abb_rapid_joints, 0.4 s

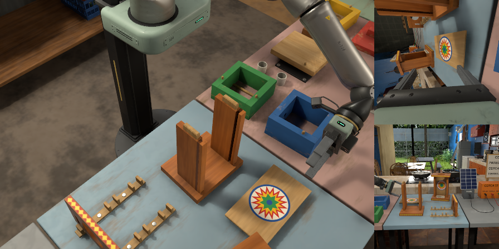R joints -14 76 -26 50 -42 72 26, 726 -166 103, -3 -91 -41, 1 41 -91, 103. Torso joints 592. Camera 816 -710 831, -42 47 -78, 75 66 0
MoveAbsJ [-13.8,76.0,-26.3,50.4,-42.2,71.6,26.3], vmax, fine, tool0;
g_MoveTo 102.9;
Set_torso [591.8];

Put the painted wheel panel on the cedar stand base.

MoveAbsJ [-12.8,80.3,-26.2,47.7,-42.0,70.8,27.8], vmax, fine, tool0;
